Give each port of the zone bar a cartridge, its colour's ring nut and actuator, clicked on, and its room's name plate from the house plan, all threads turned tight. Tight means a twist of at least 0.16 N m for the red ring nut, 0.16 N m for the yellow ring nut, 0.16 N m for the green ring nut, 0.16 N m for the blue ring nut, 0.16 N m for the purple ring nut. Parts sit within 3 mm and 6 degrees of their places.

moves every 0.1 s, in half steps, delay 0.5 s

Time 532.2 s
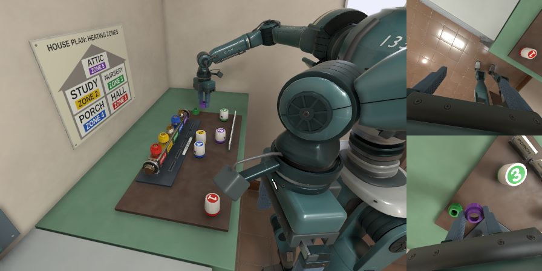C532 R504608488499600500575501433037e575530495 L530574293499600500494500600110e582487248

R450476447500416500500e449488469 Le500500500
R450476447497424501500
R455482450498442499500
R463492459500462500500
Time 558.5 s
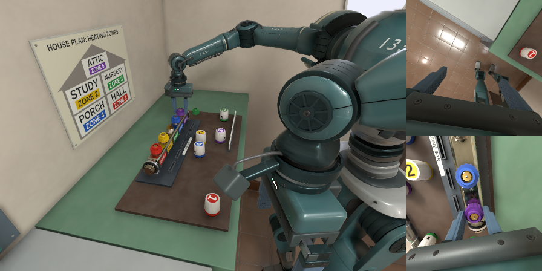C532 R479606461499600500402499520037e550530479 L530574294499600500494500600110e583488248

hold
hold
hold
hold
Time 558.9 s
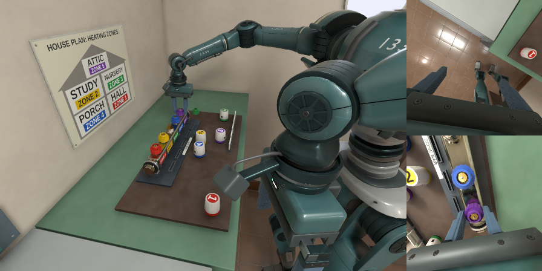C532 R479606460499600499403499524038e550530479 L530574294499600500494500600110e583488248

hold
R500486500
R501470503500496500500
R503462511500480500500e506480506
R509466524499462497500
R517478545499436497500
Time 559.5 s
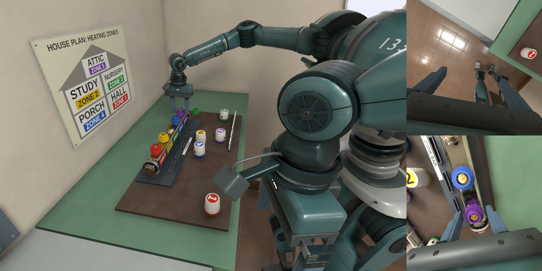C532 R479606460498600499403498524049e550530479 L530574293499600500494499600110e583488248

R526494565500416500500
R532504579500408500500
R533508582500406500500
R533512584500406500500
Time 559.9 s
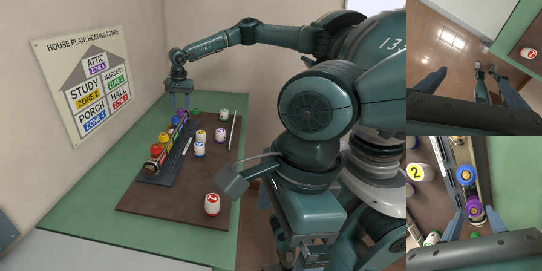C532 R480599462499600499401499511049e552527481 L530574293499600501494499600110e582488248

R531514581500406500500
R531522577500404500500
R527532567500408500500
R522542551500424500500e513508506
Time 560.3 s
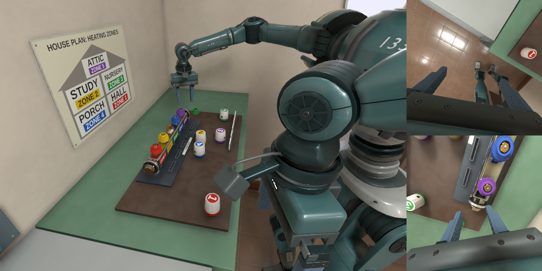C532 R486599478499600499413499450049e560528487 L530574293499600500494500600110e582488248

R516550536500444500500
R508550521500468500500
R505544510
R501532504
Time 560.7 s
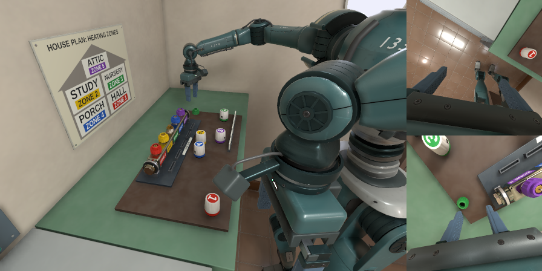C532 R492604494500600499463499407049e566530491 L530574293499600500494499600110e582488248

R499520502
hold
R500502500
hold
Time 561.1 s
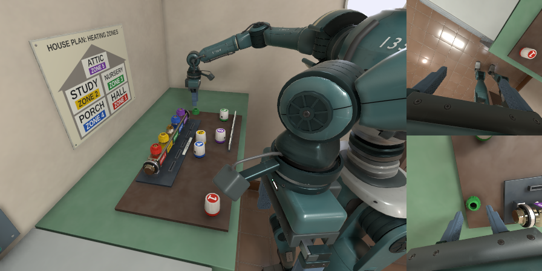C532 R495614499500600499489499401049e565533490 L530574293499600500494499600110e582488248

hold
R500512500
R500526500
R500534500
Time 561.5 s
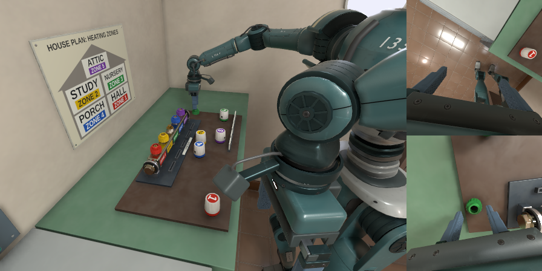C532 R495617499500600499489499401049e564534490 L530574293499600500494499600110e582488248

R500532500
R500524500
R500516500
R500508500
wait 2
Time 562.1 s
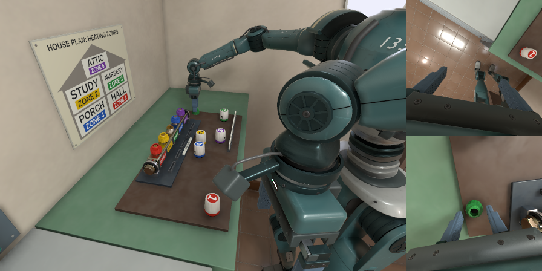C532 R495622499500600499489499401049e563537488 L530574293499600500494500600110e582488248

R500500500499500502460
R500500500499500502460
R500500500500500500460
R500500500500500500460
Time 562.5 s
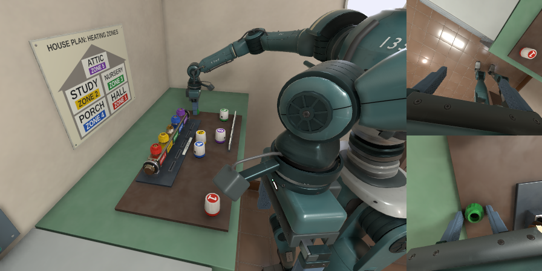C532 R495625499500600499489499401049e562538488 L530574293499600500494500600110e582488248

hold
R500500500
R500498500
R501484498
R499466497500496500500
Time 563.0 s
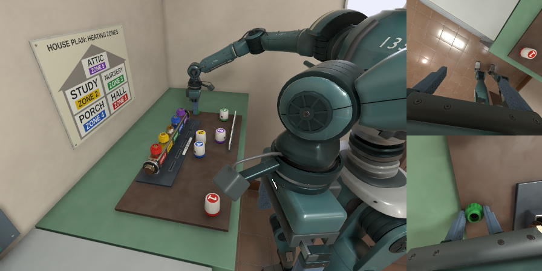C532 R495625499499600499489499401037e562537488 L530574293499600500494500600110e582488248

R498444493500480500500
R497428489501460498500
R493420477501436498500
R488422465501416498500
R483434448500406500500e494474498 Le500500500
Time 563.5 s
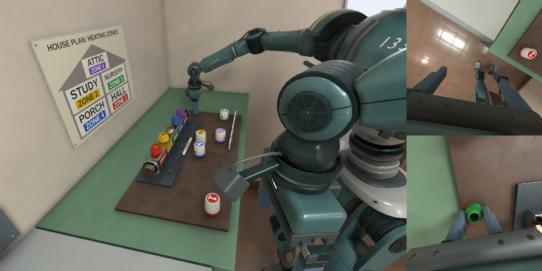C532 R495623499499600499489499401037e563536489 L530574293499600500494500600110e582488248

R479448433498404499500
R476468421499404497500
R472482414500402500500
R471490411500404500500
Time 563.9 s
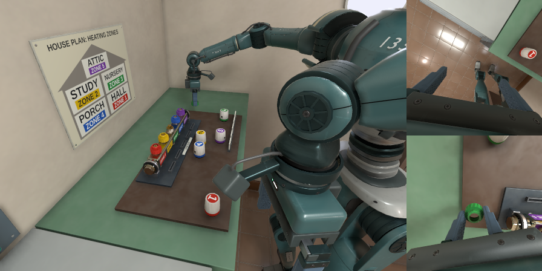C532 R494608496499600500524500403037e566531491 L530574293499600500494500600110e582488248

R473492412500406500500
R471492411498404499500
R471492411498404499500e460492467
R473492412498404499500
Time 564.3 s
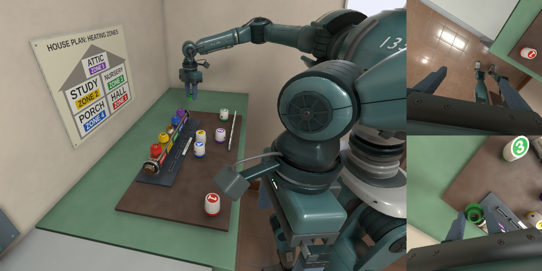C532 R489598481500600500581500441037e562528488 L530574293499600500494500600110e582488248

R471490411500404500500
R473492412500404500500
R472492409497406501500
R472496414497424501500
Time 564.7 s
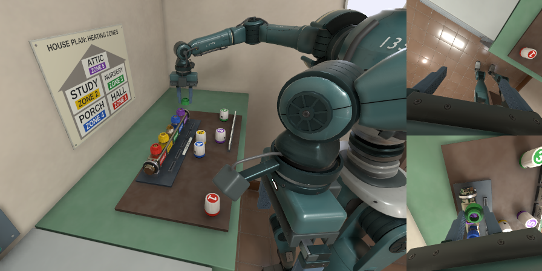C532 R483596463500600500600500506037e554527482 L530574293499600500494500600110e582488248

R473498418500444500500
R479508433500470500500
R486514452
R493518477
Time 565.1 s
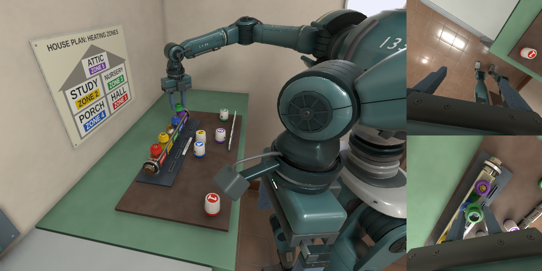C532 R478594444499600500572500569037e544527474 L530574293499600500494500600110e582488248

R498516493
R500510500500500500500
hold
hold
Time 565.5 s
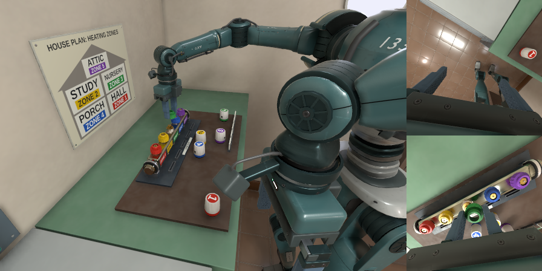C532 R473595428499600500545501589037e537528464 L530574293499600500494500600110e582488248

hold
R499508502
R499518502
R500524500
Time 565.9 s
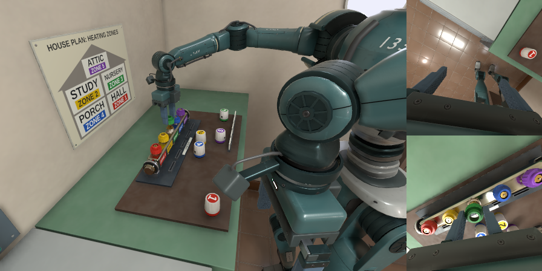C532 R472598426499600499545501589037e537529464 L530574293499600500494500600110e582488248

R500524500
R500522500
R500520500
R501514498
R500510500500502500500
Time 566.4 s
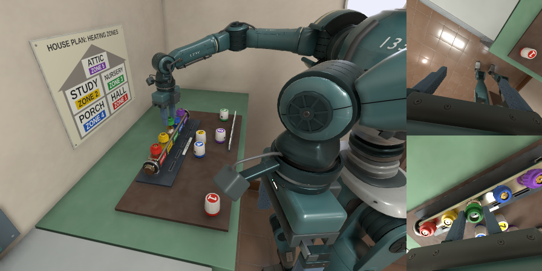C532 R472600426499600499545501589037e537531463 L530574293499600500494499600110e582488248

R500506500500518500500e499494497
R500506500500542500500
R500506500500572500500
R500506500500596500500
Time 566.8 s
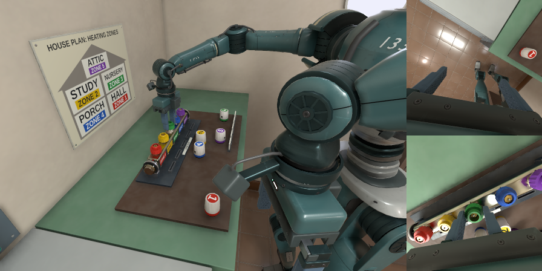C532 R472604426499600499545501589037e536533463 L530574293499600500494499600110e582488248

R500506500500612500500
R500504500499614502500
R502504501499614502500
R502504501500612500500
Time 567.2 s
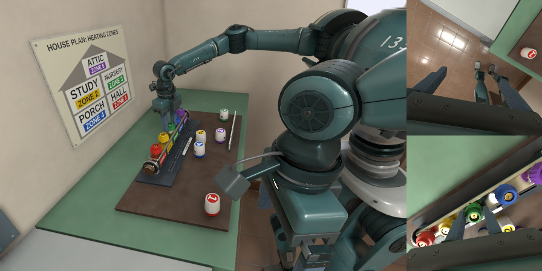C532 R472605426499600500562501579037e536532462 L530574293499600501494499600110e582487248

R500504500500614500500e497494497
R500504500500614500500
R502504501500612500500
R502504501500612500500
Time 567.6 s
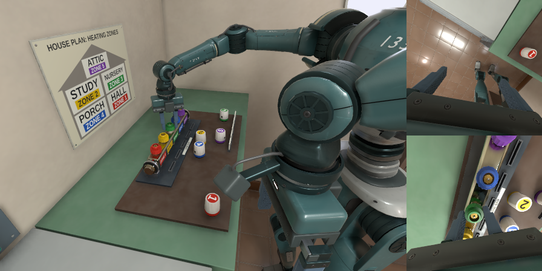C532 R472605426499600499599501513037e536532462 L530574293499600500494499600110e582487248

R503504499500612500500
R501504498500614500500
R501504498500614500500
R501502498500614500500e497492497
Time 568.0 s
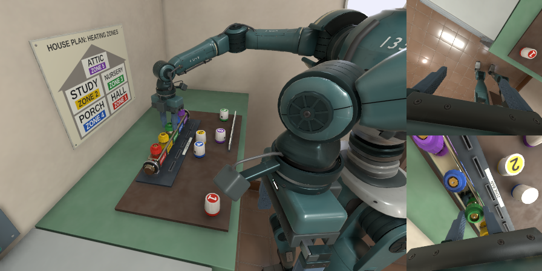C532 R472605426499600499578500437037e536531462 L530574293499600500494500600110e582488248

R501502498500612500500
R501502498500614500500
R501502498500612500500
R501502498501612498500
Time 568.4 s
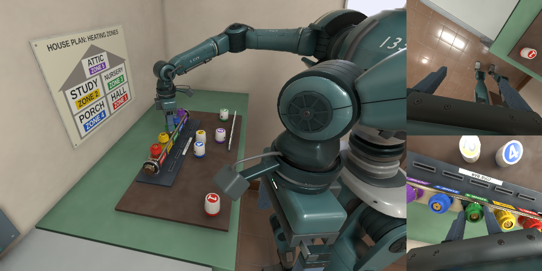C532 R472605426499600499509499400037e536531462 L530574293499600500494500600110e582488248

R501502498500614500500
R501502498500612500500
R501502498501612498500
R500502500500612500500e495492496
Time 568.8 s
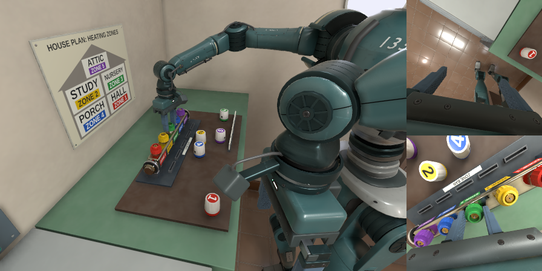C532 R472605426499600499434498425037e536530462 L530574293499600500494500600110e582488248

R500502500498612499500
R500502500498604499500
R500500500500566500500
R500500500500528500500
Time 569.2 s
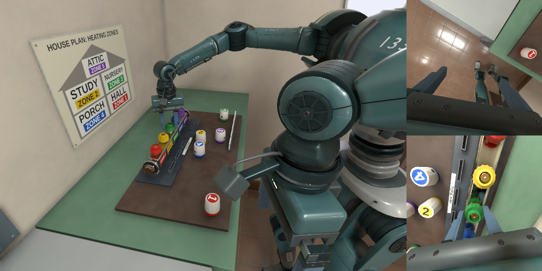C532 R472605426499600500400499495037e536529462 L530574293499600500494500600110e582488248

hold
hold
R500500500498500499510
R500500500498500499508
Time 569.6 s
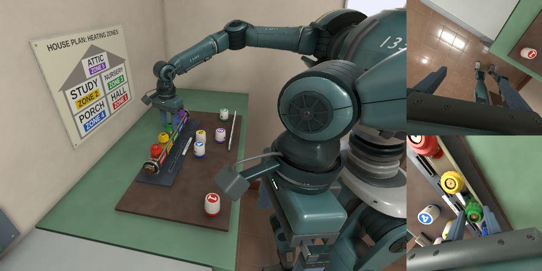C532 R472605426499600500424499565037e536528461 L530574293499600500494499600110e582488248

hold
R500500500
R500500500500492500500
R500500500500452500500
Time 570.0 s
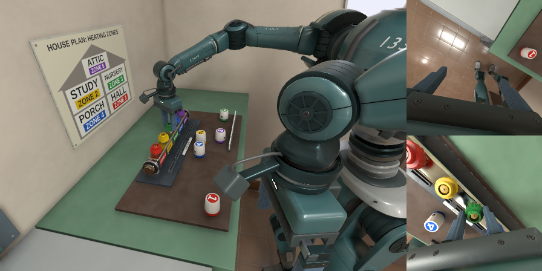C532 R472605426499600500427499569037e536528461 L530574293499600500494500600110e582487248

R500500500502412501500
R500500500500390500500
R501500498500386500500
R500500500500384500500
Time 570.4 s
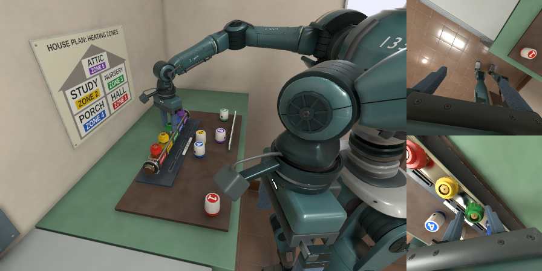C532 R472605426499600499427500569045e536528462 L530574293499600500494500600110e582487248

R500500500500382500500e500498500
R500500500500384500500
R501500498500384500500
R500500500500382500500
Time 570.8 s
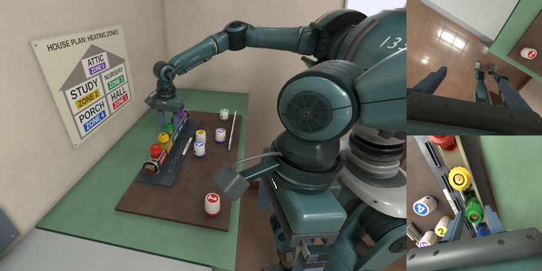C532 R472605426499600499401499513045e536529462 L530574293499600500494499600110e582487248

R500500500500384500500
R500502500500384500500
R500500500500384500500
R499500502500384500500
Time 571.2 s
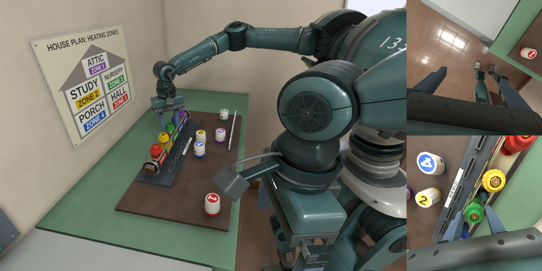C532 R472605426499600499424499435045e536530462 L530574293499600500494500600110e582488248

R500500500500386500500
R500500500500384500500e500496500
R500500500500382500500
R500500500500384500500
